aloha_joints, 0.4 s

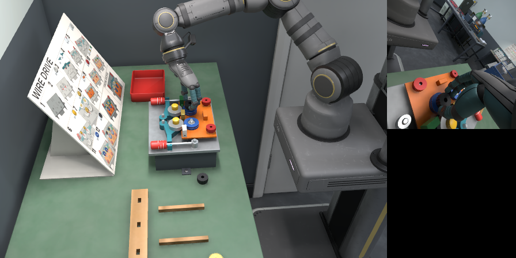R joints -123 -49 -110 83 -11 88 -106, 449 -15 945, 1 -1 -100, -43 90 -2, 27, tips 13 19 105, 21 58 105, 5 60 105. Torso joints 484. Base. Camera 507 832 1583, -6 -75 -66, -100 8 0
[-2.144, -0.854, -1.926, 1.450, -0.185, 1.537, -1.843, 0.34, 0.013, 0.019, 0.105, 0.021, 0.058, 0.105, 0.005, 0.060, 0.105, 0.484, 0.000, 0.000, 0.000]

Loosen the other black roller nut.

[-1.638, -0.425, -1.764, 1.966, 0.226, 0.804, -1.272, 0.42, 0.013, 0.015, 0.105, 0.020, 0.063, 0.105, 0.005, 0.063, 0.105, 0.483, 0.000, 0.000, 0.000]
